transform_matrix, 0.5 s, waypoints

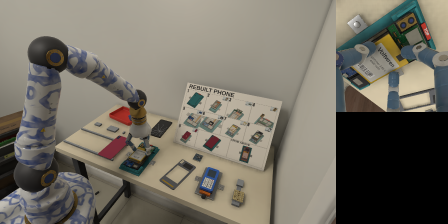R 406 -183 866, 7 -1 -100, 33 -94 3, 46, tips 0 -34 146, 20 11 144, -29 20 146. Base. Camera -260 -488 1479, 83 24 -51, 28 -96 2
matrix: 0.942 0.327 0.071 0.406 0.328 -0.945 -0.012 -0.183 0.063 0.035 -0.997 0.866; gripper: 0.046; thumb: 0.000 -0.034 0.146; index: 0.020 0.011 0.144; middle: -0.029 0.020 0.146
base: 0.000 0.000 0.000

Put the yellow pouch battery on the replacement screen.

matrix: 0.947 0.314 0.067 0.404 0.316 -0.949 -0.014 -0.183 0.059 0.034 -0.998 0.859; gripper: 0.031; thumb: 0.000 -0.027 0.145; middle: -0.023 0.013 0.144
